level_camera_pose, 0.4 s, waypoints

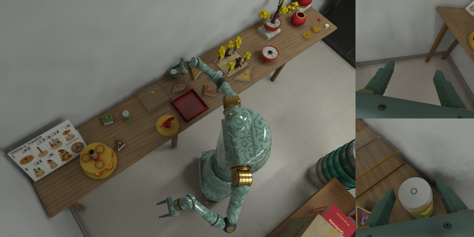R 34 1857 1281, -82 57 -8, -9 0 100, 70. L -47 1750 183, -82 54 -18, -21 1 98, 68. Base. Camera 1942, 3 91 42, 100 -4 0
R509964570418557492491500600070 L488937296418554482479501598068 B500500500

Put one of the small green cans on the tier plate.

R508969570418557493491500600070 L488938296
